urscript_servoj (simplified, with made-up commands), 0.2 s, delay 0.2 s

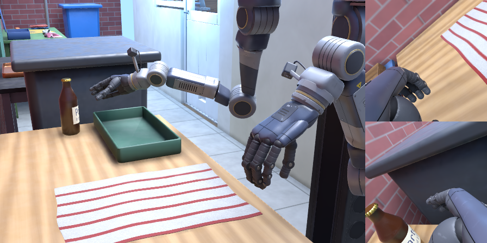R joints 89 20 -61 95 -5 -38 98, 521 -530 933, 90 0 -44, 1 -100 0, 96, tips 15 -12 123, 21 105 124, 4 106 125, -13 106 122, -28 104 102. L joints 81 17 -49 137 32 -110 -7, 342 297 963, 0 0 -100, -100 0 0, 45, tips 15 -17 124, 21 -77 125, 4 -77 125, -12 -78 122, -27 -80 109. Torso joints 581. Base. Camera 724 870 1287, -33 -89 -31, -94 35 0
right: servoj([1.5512, 0.3540, -1.0708, 1.6628, -0.0932, -0.6654, 1.7106])
right: rq_move(0)
right: set_thumb([0.015, -0.012, 0.123])
right: set_index([0.021, 0.105, 0.124])
right: set_middle([0.004, 0.106, 0.125])
right: set_ring([-0.013, 0.106, 0.122])
right: set_little([-0.028, 0.104, 0.102])
left: servoj([1.4112, 0.2993, -0.8633, 2.3927, 0.5551, -1.9147, -0.1292])
left: rq_move(135)
left: set_thumb([0.015, -0.017, 0.124])
left: set_index([0.021, -0.077, 0.125])
left: set_middle([0.004, -0.077, 0.125])
left: set_ring([-0.012, -0.078, 0.122])
left: set_little([-0.027, -0.080, 0.109])
set_torso([0.581])
set_base([0.000, 0.000, 0.0000])

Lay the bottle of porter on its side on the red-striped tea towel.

right: servoj([1.2988, 0.4509, -0.9672, 1.4522, -0.2491, -0.6121, 1.9436])
right: rq_move(47)
right: set_thumb([0.015, 0.001, 0.124])
right: set_index([0.021, 0.093, 0.126])
right: set_middle([0.004, 0.094, 0.125])
right: set_ring([-0.013, 0.094, 0.122])
right: set_little([-0.028, 0.097, 0.106])
left: servoj([1.4111, 0.2989, -0.8640, 2.3917, 0.5541, -1.9138, -0.1294])
left: rq_move(134)
left: set_middle([0.004, -0.077, 0.126])
